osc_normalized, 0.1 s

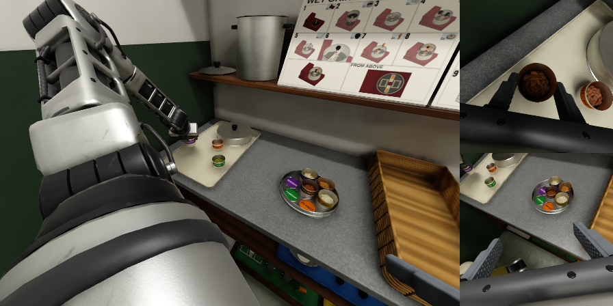R 331 -15 272, 34 68 -65, 89 -45 -1, 110. L 269 696 90, 32 56 -76, 87 -49 0, 56. Base. Camera 88 72 481, 44 66 -62, 83 -55 0

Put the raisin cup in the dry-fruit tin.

[0.000, 0.000, 0.000, 0.000, 0.000, 0.000, -1.00, 0.079, -0.116, 0.023, 0.001, -0.003, -0.106, 0.10, 0.000, 0.000, 0.000]
